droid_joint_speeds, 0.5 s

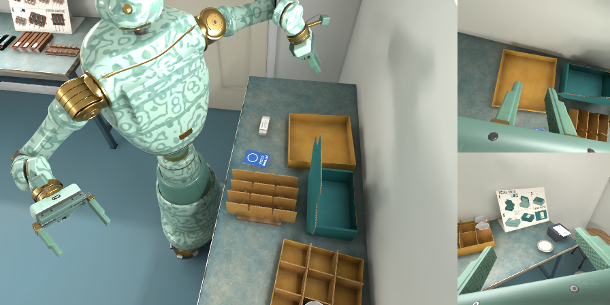R joints -30 41 58 144 -134 62 -27, 368 -439 440, 97 4 -26, 13 -94 32, 110. L joints 44 80 -17 135 120 -138 -51, 377 424 425, 44 32 -84, 60 -80 0, 33. Torso joints 434. Base. Camera 832 -346 1123, -47 36 -81, 68 73 -6

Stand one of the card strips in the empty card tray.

[0.00, -0.01, -0.01, 0.00, 0.00, -0.01, 0.00, 0.00, 0.13, -0.62, -0.82, 0.00, -0.59, -0.19, 0.52, 0.70, 0.003, 0.000, 0.000, 0.000]
